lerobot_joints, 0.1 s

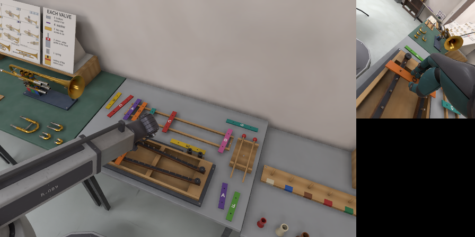R joints 0 73 119 36 -88 -113, 568 107 69, -3 1 -100, -31 95 2, 18, tips 15 31 122, 24 64 123, 6 64 123, -8 31 78, -18 33 70. Torso joints 701. Base. Camera 263 -474 1000, 48 43 -76, 68 -74 1
{"j1.pos": -0.3, "j2.pos": 73.1, "j3.pos": 119.0, "j4.pos": 35.6, "j5.pos": -88.2, "j6.pos": -113.2, "grip.pos": 20, "thumb_x.pos": 14.9, "thumb_y.pos": 30.9, "thumb_z.pos": 121.7, "index_x.pos": 23.8, "index_y.pos": 64.2, "index_z.pos": 123.1, "middle_x.pos": 6.5, "middle_y.pos": 64.0, "middle_z.pos": 122.9, "ring_x.pos": -8.3, "ring_y.pos": 31.3, "ring_z.pos": 78.4, "little_x.pos": -18.4, "little_y.pos": 32.6, "little_z.pos": 70.1, "t1.pos": 701.0, "forward.pos": 0.0, "left.pos": 0.0, "turn_left.pos": 0.0}

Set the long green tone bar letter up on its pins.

{"j1.pos": -0.5, "j2.pos": 73.9, "j3.pos": 116.9, "j4.pos": 35.6, "j5.pos": -88.7, "j6.pos": -112.7, "grip.pos": 20, "thumb_x.pos": 15.0, "thumb_y.pos": 30.6, "thumb_z.pos": 121.8, "index_x.pos": 23.8, "index_y.pos": 64.5, "index_z.pos": 122.5, "middle_x.pos": 6.3, "middle_y.pos": 63.3, "middle_z.pos": 122.4, "ring_x.pos": -8.3, "ring_y.pos": 31.3, "ring_z.pos": 78.4, "little_x.pos": -18.2, "little_y.pos": 32.7, "little_z.pos": 70.4, "t1.pos": 701.1, "forward.pos": 0.0, "left.pos": -0.1, "turn_left.pos": 0.0}
